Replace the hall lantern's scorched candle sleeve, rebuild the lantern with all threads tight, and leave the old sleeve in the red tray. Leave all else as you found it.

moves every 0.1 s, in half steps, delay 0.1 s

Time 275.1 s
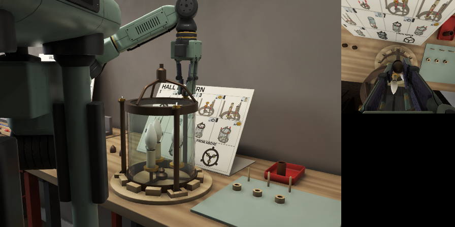C511 R514527493500600500579500439023e434507491

R500500500500620500500e500498500
R500500500500616500500e500500500
R500500500500618500500e500500500
R500500500500616500500e502500499
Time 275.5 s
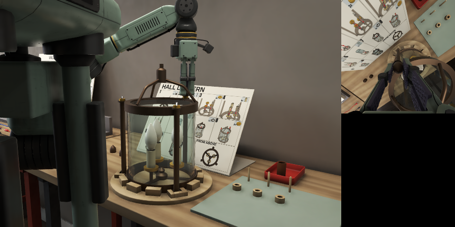C511 R514527493500600500507500400023e434507491

R500500500500618500500e500500500
R500500500500618500500e500500500
R500500500500616500500e502498499
R500500500500616500500e502498499
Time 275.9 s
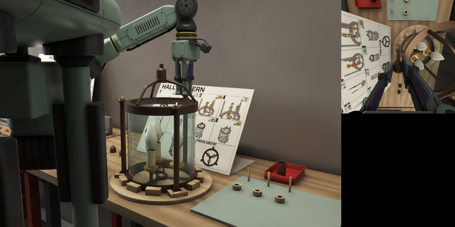C511 R514527493500600500430500429023e434507491

R500500500500616500500e500500500
R500500500500616500500e500500500
R500500500500616500500e500500500
R500500500500618500500e500500500
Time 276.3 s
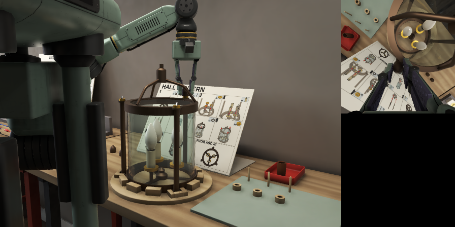C511 R514527493500600500400500504023e434507491

R500500500500616500500e500500500
R501500502500616500500e500500500
R501500502500616500500e500500500
R501500502500582500500
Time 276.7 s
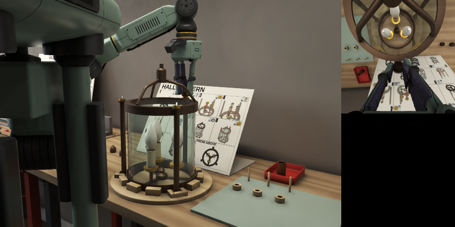C511 R514527493500600500436500576023e434507491

R501500502500536500500
hold
hold
R501500502500498500510
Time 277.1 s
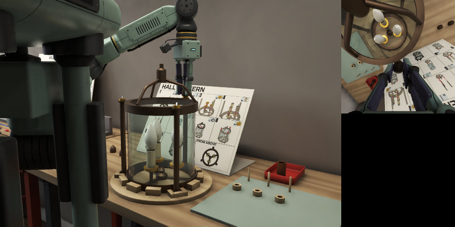C511 R514527493500600500458500591023e435508491

R501500502500498500508
hold
hold
R499500498502496499500
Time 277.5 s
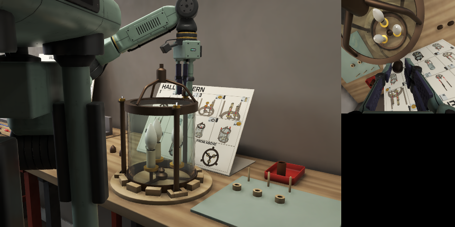C511 R514527493500600500457500590031e435508491

R499500498502462499500e489482491
R500500500500418500500
R500500500500392500500
R500500500500386500500
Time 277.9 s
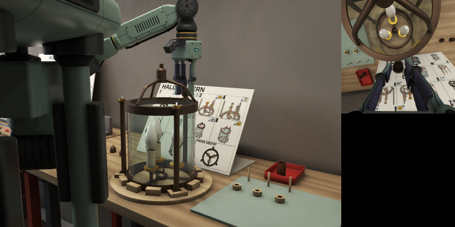C511 R514527493500600500427500568031e433505489

R500500500500384500500e489474482
R500500500499384498500e493484490
R500500500499384498500e498498499
R501500502500382500500e498498499
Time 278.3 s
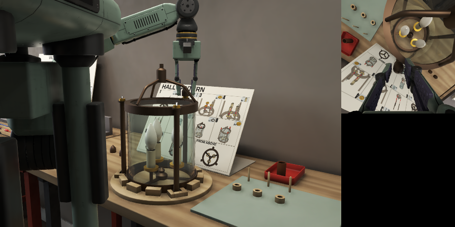C511 R514527493500600500400500491031e431499486

R500500500500384500500e500500500
R500500500500380500500e501504504
R500500500500384500500e501504502
R500500500500386500500e500500500
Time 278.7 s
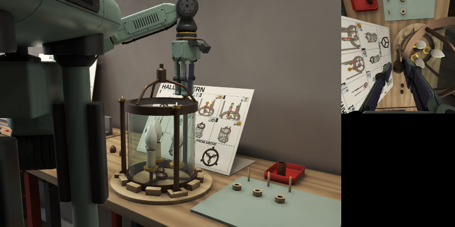C511 R514527493500600500440500420031e431499486

R500500500500384500500e500502500
R500500500500384500500e499496498
R500500500500382500500e500498500
R500500500500384500500e499496498
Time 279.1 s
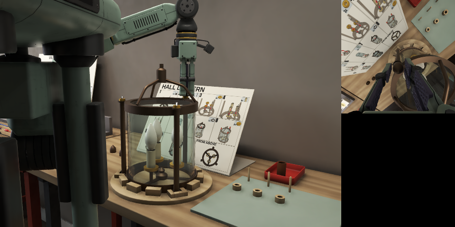C511 R514527493500600500519500402031e431499486

R500500500500384500500e500500500
R500500500500382500500e503506503
R500500500500384500500e503504503
R500500500500382500500e500500500
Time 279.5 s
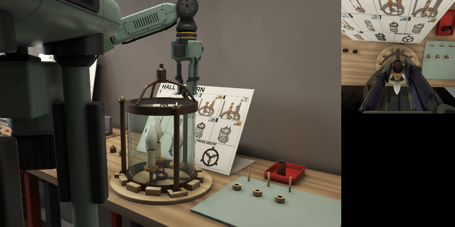C511 R514527493500600500585500448031e430499486

R500500500500382500500e500500500
R500500500500386500500e499494496
R500500500500422500500
R500500500500464500500
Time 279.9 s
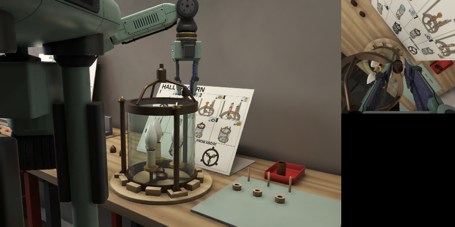C511 R514527493500600500597500525031e430499486

hold
R500500500
R500500500500500500484
hold
hold
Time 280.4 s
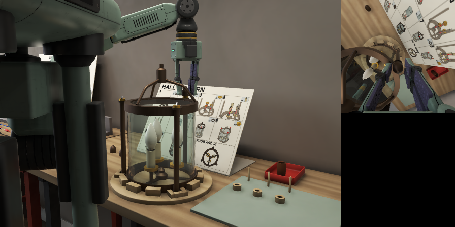C511 R514527493500600500594500533031e430498485

hold
hold
hold
hold
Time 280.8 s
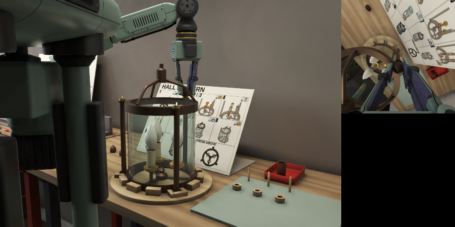C511 R514527493500600500594500533023e430498485

hold
R500500500500504500490
R500500500500538500500
R500500500500582500500
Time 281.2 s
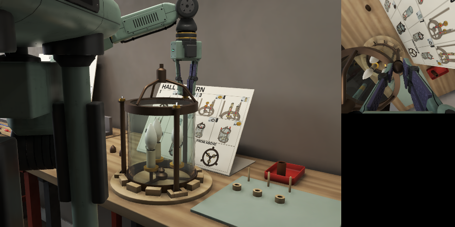C511 R514527493500600500595500532023e430498485

R500500500500608500500
R502500499500616500500
R502500499500614500500
R502500499500616500500e514524513
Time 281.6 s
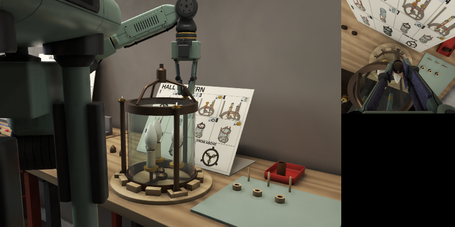C511 R514527493500600500594500466023e432504489

R500500500500616500500e507508504
R500500500500618500500e502500501
R500500500500618500500e502498499
R500500500500616500500e502498499
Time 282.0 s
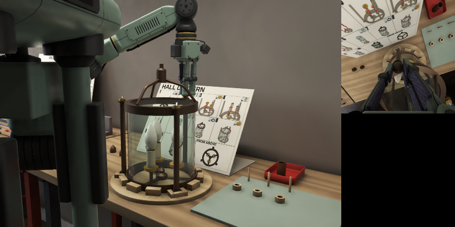C511 R514527493500600500538500408023e434508491

R502500499500618500500e502498499
R500500500500616500500e502498499
R500500500500614500500e502500499
R500500500500616500500e502500499
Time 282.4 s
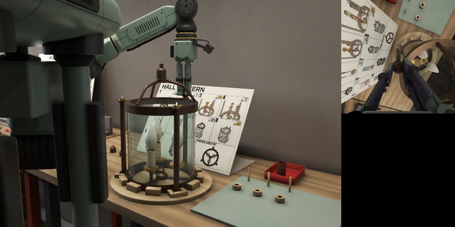C511 R514527493500600500457500410023e434507491

R500500500500616500500e500500500
R500500500500614500500e500500500
R500500500500608500500e500500500
R500500500500596500500e500500500
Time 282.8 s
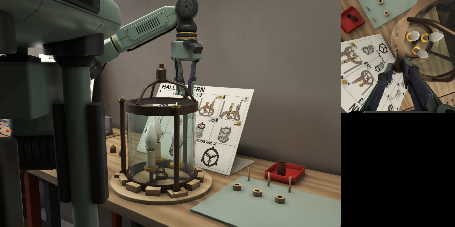C511 R514527493500600500405500470023e434508491

R500500500500582500500e500500500
R500500500500576500500e500500500
R500500500500566500500e500500500
R500500500500556500500
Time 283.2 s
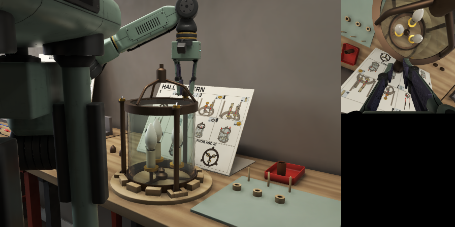C511 R514527493500600500405500530023e434507491

R500500500500544500500e500500500
R500500500500536500500
R500500500501524502500
hold
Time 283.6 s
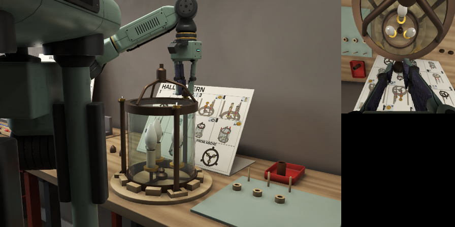C511 R514527493501600500419501559023e434508491

hold
hold
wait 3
R500500500500516500500e499494498
R500500500500532500500
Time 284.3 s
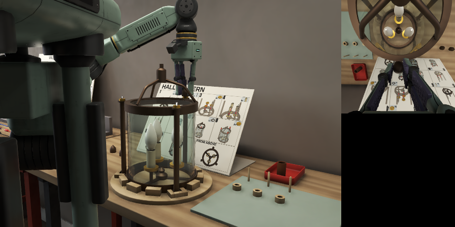C511 R514527493500600500422500563023e434508491

R500500500501540502500e499496498
R501500502501538502500
R501500502502526499500
R501500502502512499500
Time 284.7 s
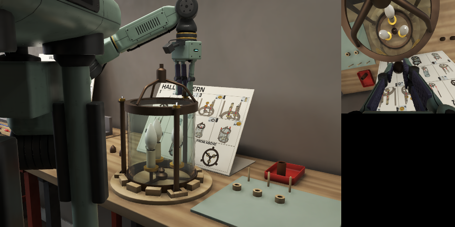C511 R514527493500600499439500579023e434508491

hold
hold
R501498502500500500513
hold
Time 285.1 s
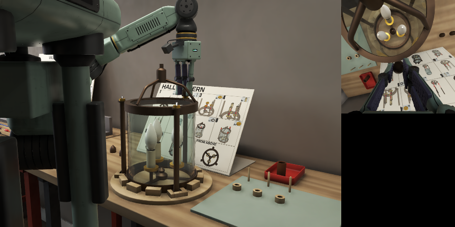C511 R514527493500600500443500582023e434508491

hold
hold
hold
hold
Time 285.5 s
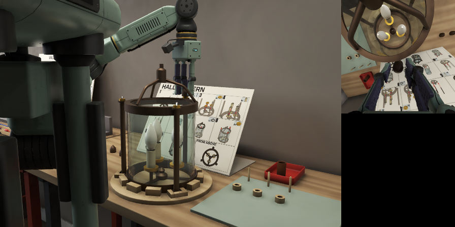C511 R514527493500600500443500582036e434508491

R500502500500500500479
hold
R500500500
hold
hold
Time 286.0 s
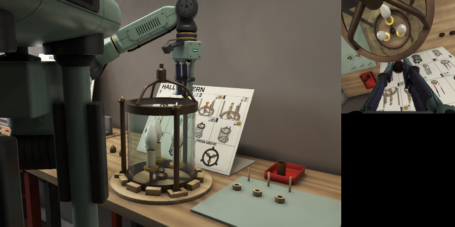C511 R514527493500600500443500582024e434508491

hold
hold
hold
R500500500500508500500e497494497
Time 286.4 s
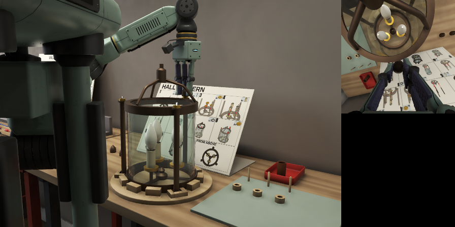C511 R514527493500600500443500582023e434508491

R500500500500524500500e497494497
R500500500500536500500
R501500502500540500500e500502500
R501500502499542498500
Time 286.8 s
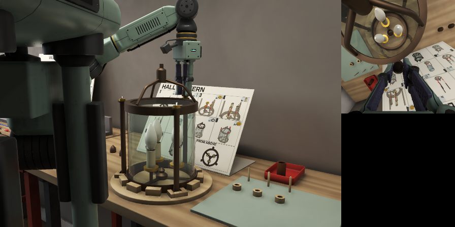C511 R514527493499600500457500590023e434508491

R502500501499542498500e498500501
R500500500500534500500
R500500500502518499500
hold
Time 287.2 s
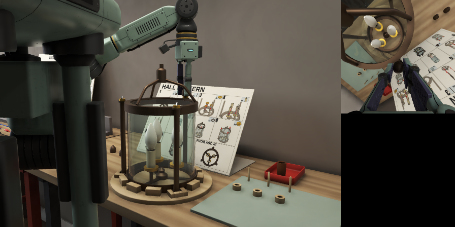C511 R514527493500600500480500598023e434508491

hold
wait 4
R501500502500500500513
hold
R500500500
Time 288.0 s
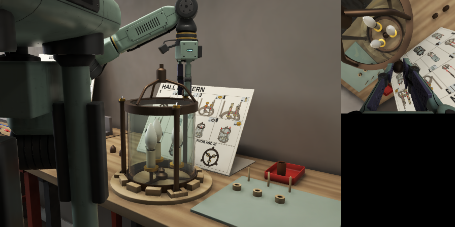C511 R514527493500600500481500598024e434508491

hold
hold
hold
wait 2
R500476500500500500503e500474485
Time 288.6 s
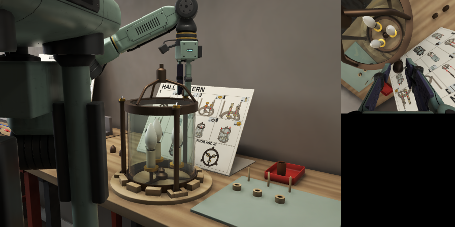C511 R514527493500600500481500598036e434508491

R498454501e501454475
R492452502500494500500e497456474
R481470506500480500500e484472482
R453490518500452500500e454480484
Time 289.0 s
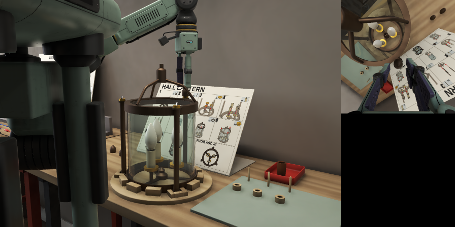C511 R514520493500600500479500598039e434501487

R427502528500426500500e424484483
R408512533500406500500e404486478
R404520536500400500500e402486470
R403530539500398500500e408504477
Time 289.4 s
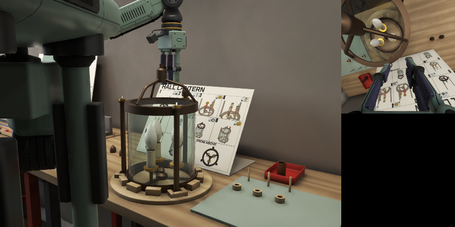C511 R501520498500600500437500578039e420498484

R407540540498398501500e418520484
R418554541498396501500
R431566541501398502500e437522485
R445578541501400502500e448532494
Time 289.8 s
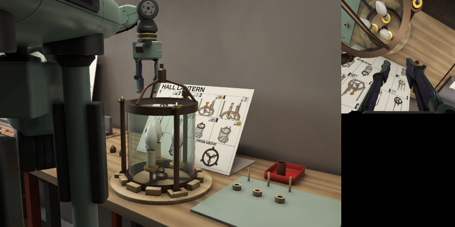C511 R482528506501600500401501514039e402500479

R456586542500398500500e458534498
R464594542500396500500e466542506
R468596541500396500500e472536504
R469590542500400500500e475528501
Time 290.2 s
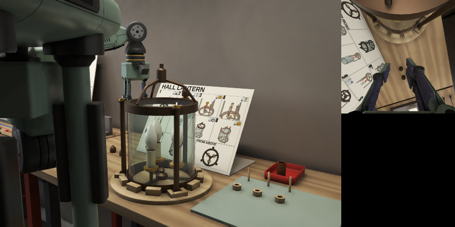C511 R472546515500600500417500444039e392507479

R462586547500398500500e474540503
R456586550502396499500e474542503
R456586550502398499500
R462580547501402502500
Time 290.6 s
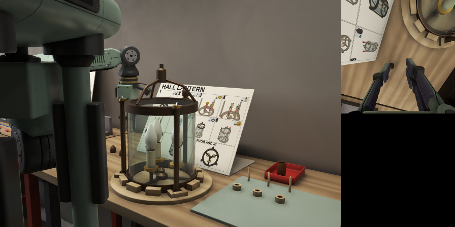C511 R464565525500600499476499403039e387515479

R464572542501410502500
R475554530502436499500
R484532517502462499500
R494512508502482499500
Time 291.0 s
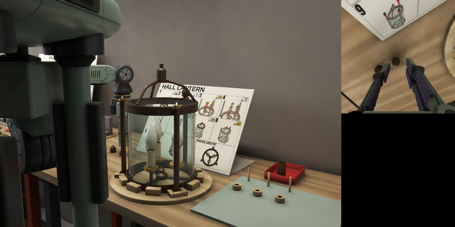C511 R457580533500600499536499407039e385518479

hold
hold
hold
R502520499500500500496
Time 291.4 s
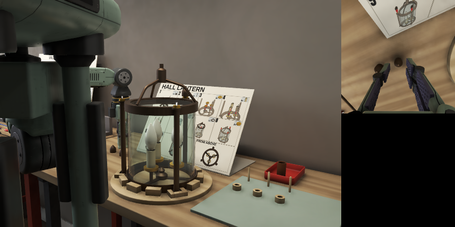C511 R456581534500600500544500410039e384519479

R501538498
R501544498
R500532500
R500516500
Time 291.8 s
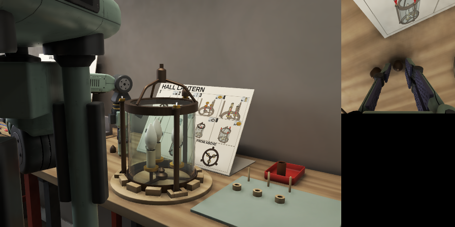C511 R457588534500600500544500410035e384521480

hold
hold
R500500500500502500484
hold
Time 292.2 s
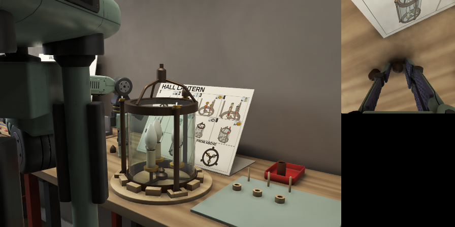C511 R457589534500600500544500410035e384522480

R500500500500500500500
hold
hold
hold
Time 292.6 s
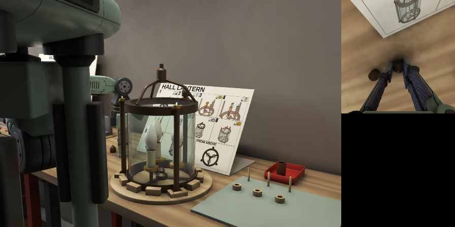C511 R457590534500600500543500410023e384522480

R500500500500500500495
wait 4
R499486498500498500500
R500472492500496500500
R497454470500486500500
R494442445500476500500e474488474
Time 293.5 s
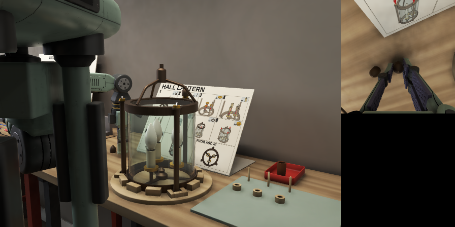C511 R457586532500600500545500411023e384521480

R493430425500468500500e467484464
R493422410498464501500e464484461
R491418407498462501500e467480460
R491420405498460501500e472468454
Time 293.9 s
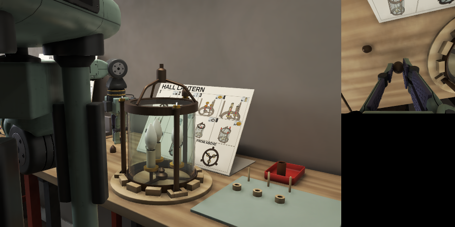C511 R455571516500600501565501424023e377516472

R493422404496460501500e476464453
R494420402496460501500e478476461
R494418400498460499500e481472456
R495424404498460501500e486456446
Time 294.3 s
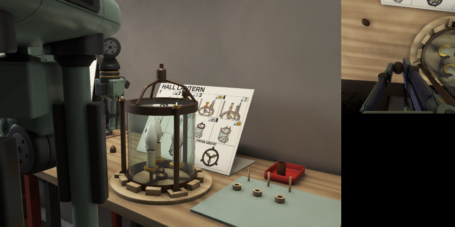C511 R453554497500600501584501445023e372511463

R497422399498460501500e492466457
R501424396496460501500e493472462
R502428399496460499500e498464457
R508430398496460499500e503466468
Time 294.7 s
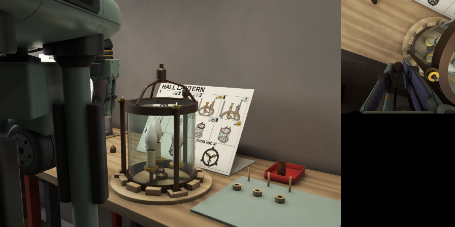C511 R453539476500600501596500471023e369504453

R519436392498460501500e513478494
R530446397498462501500e527476513
R550460408498464501500e542462517
R569472423496464499500e564460540
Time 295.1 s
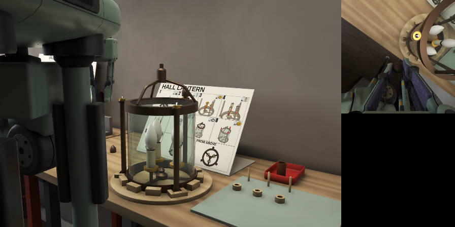C511 R457526455500600501600500498023e371498450

R587482448498466499500e594478587
R599486467498466499500e623496620
R611486480498464499500e649506623
R619484486499462498500e661508603
